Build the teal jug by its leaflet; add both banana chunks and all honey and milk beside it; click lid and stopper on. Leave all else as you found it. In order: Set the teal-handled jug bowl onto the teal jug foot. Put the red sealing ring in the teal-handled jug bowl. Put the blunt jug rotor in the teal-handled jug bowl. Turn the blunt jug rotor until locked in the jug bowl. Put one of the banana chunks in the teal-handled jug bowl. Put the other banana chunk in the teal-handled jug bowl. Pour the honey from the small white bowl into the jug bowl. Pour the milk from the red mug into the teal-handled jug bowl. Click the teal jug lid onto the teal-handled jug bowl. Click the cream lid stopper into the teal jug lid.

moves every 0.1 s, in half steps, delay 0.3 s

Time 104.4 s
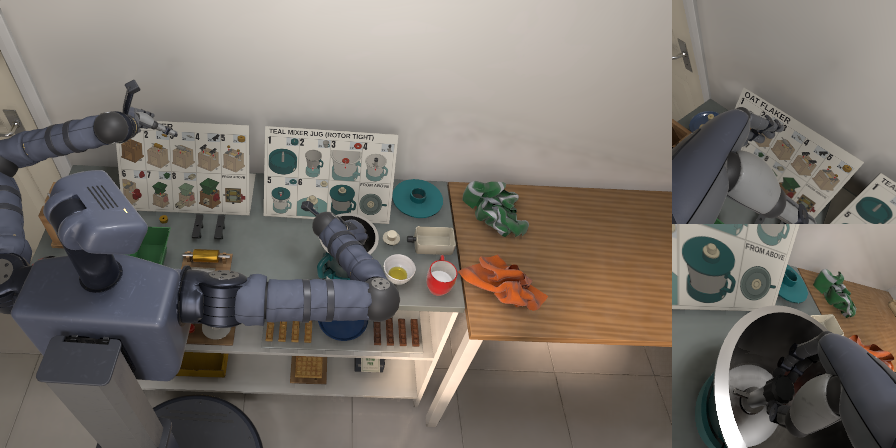C551 R523838496500600500581500559024t515527624i524566625m506567624r490540557l479540552e533767407 L396757531561566543568483429096t515512623i521394624m504394625r487393622l472396602e310750486

R501500498498596499500
R502500496498584499500
R502500496498548499500
Rt502512497m501497500r499501500
hold
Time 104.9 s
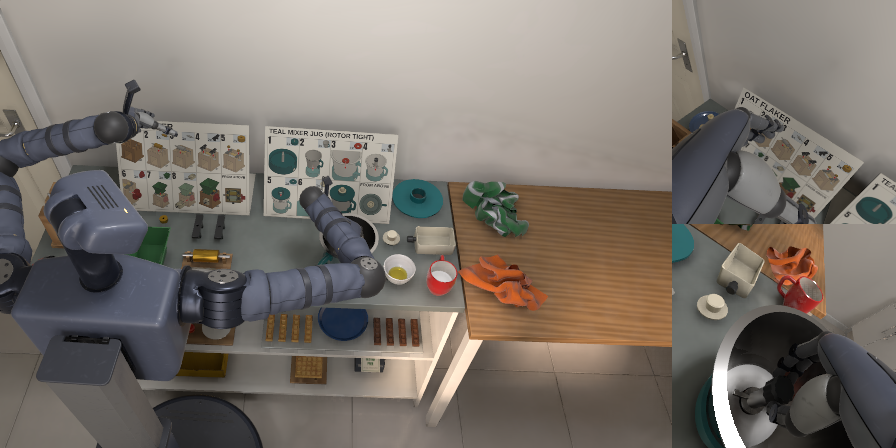C551 R523838496500600500596500471024t515527624i524566625m506566624r490542556l478541551e528777428 L396757531561566543568483429096t515512623i521394624m504394625r487393622l472396602e310750486

hold
Rt501508498i499495499m500498499
Rt500502500i500499500m499500500
Rt500499500i500501500m500501500
Rt500498500i500503500m500503500
Rt500497500i500504500m500504500
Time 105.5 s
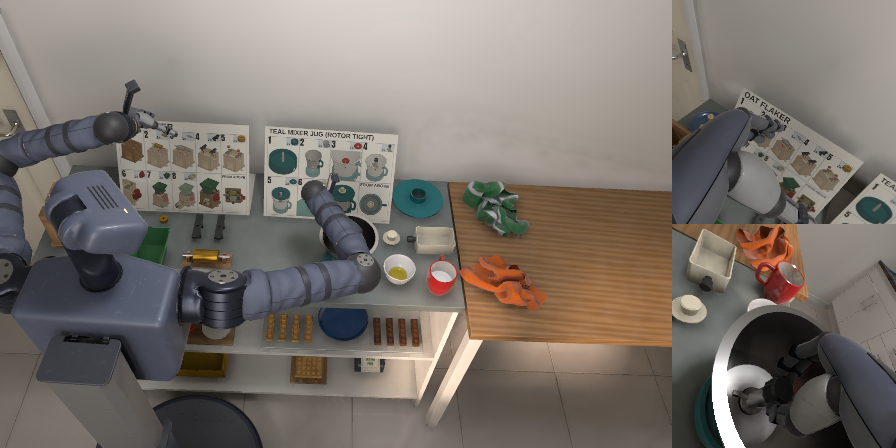C551 R523838496501600500591499458025t515526624i524566625m506566625r489543556l478541551e526779432 L396757531562566543568483429096t515512623i521394624m504394625r487393622l472396602e310750486

Rt500496500i500506500m500505500r500499501l500500501
Rm500504500r501498503
Rr501497504l501498505
Rr500499506l500499503
Ri499500500l501498504
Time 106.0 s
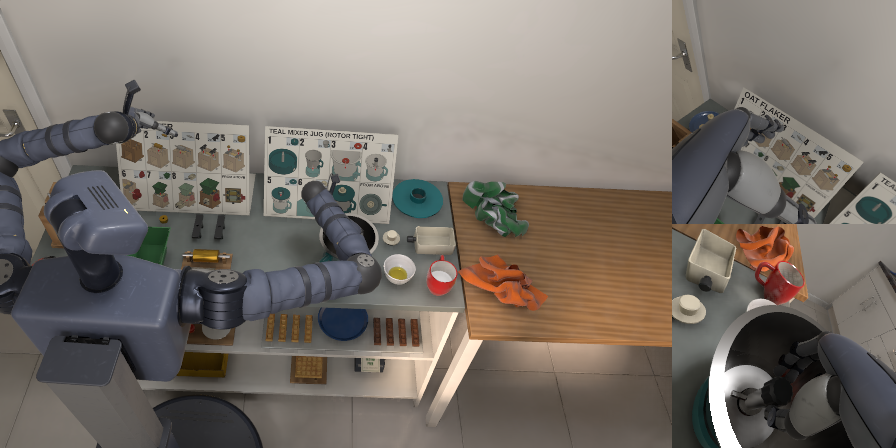C551 R524838496501600499591499458034t515522624i524571626m506571625r490542556l478541551e526779432 L396757531562566543568483429096t515512623i521394624m504394625r487393622l472396602e310750486

R498500499500488500500r500500502l501498503
R500500500500450500500r500500502l501499503
R500500500500418500500t500501500r500500502
R501498498500406500500r500500502
R499498497502404501500l500501501
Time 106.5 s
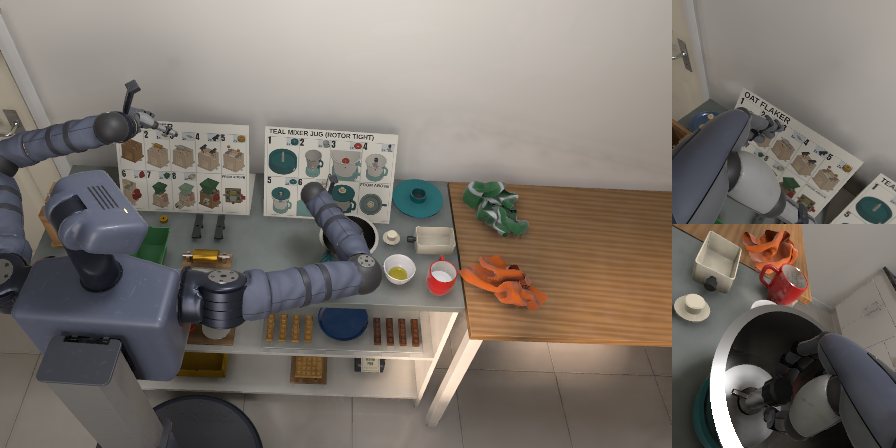C551 R524839496501600499594499467038t515520624i523573625m506573625r490540563l479538558e527779431 L396757531562566543568483429096t515512623i521394624m504394625r487393622l472396602e310750486

R498498499502402501500r500500501
R499498502500402500500l500500501
R500500500500404500500
R500500500501408503500
R500498500501418503500
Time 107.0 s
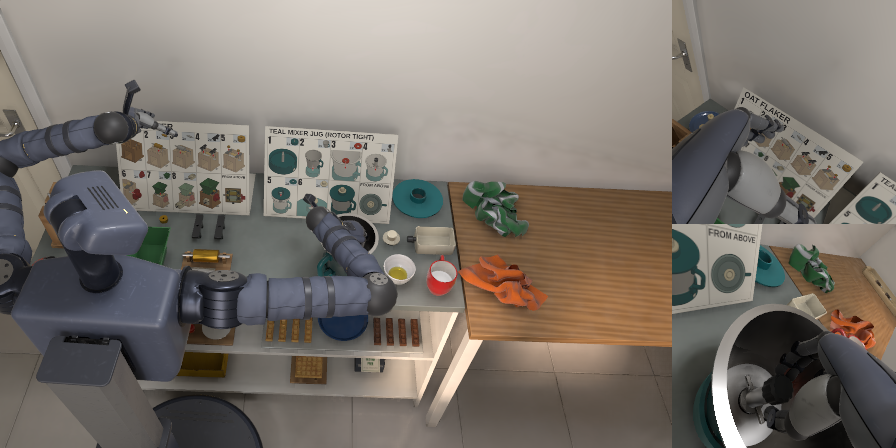C551 R524839496501600499584500554037t515521624i523573625m506573625r490540566l479539559e533770412 L396757531562566543568483429096t515512623i521394624m504394625r487393622l472396602e310750486

R500498500502428501500
R500498500502434501500
R502498501501440503500
R504498502502444501500
R502498501502446501500
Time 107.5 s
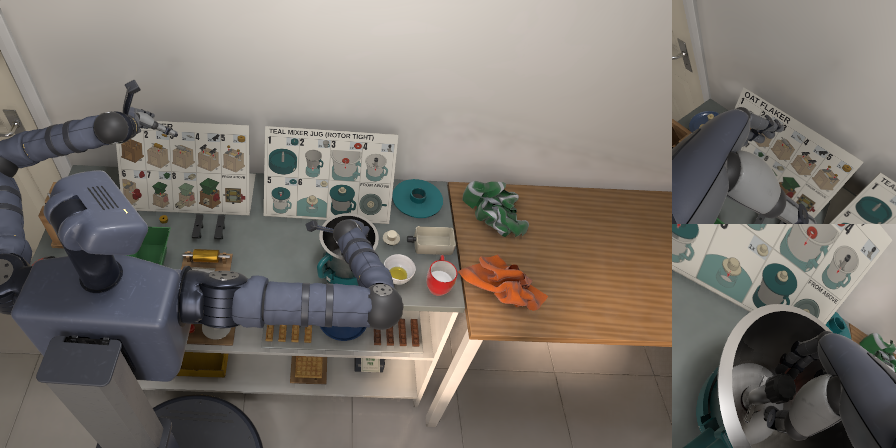C551 R523839495501600499520501598037t515521624i523573625m506573625r490540566l479539560e534761399 L396757531562566543568483429096t515512623i521394624m504394625r487393622l472396602e310750486

R499498502500464500500
R499498502500486500500
hold
R500500500t500503500i500497500m500498500
Rt500505500i500495500m500496500
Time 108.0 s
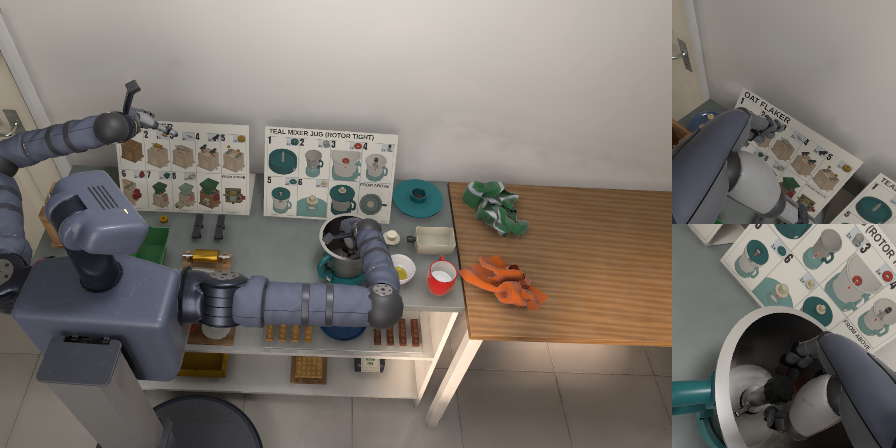C551 R524838496500600500477500597037t515521624i523573625m506573625r490540566l479539560e534761399 L396757531562566543568483429096t515512623i521394624m504394625r487393622l472396602e310750486

Ri500495500m500496500
Rt500504500i500495500m500496500
Rt499504500i500499500m500496500
Rt499500500i500498500m501500500
Rt500505499i500496499m500499499r500500499l500500499
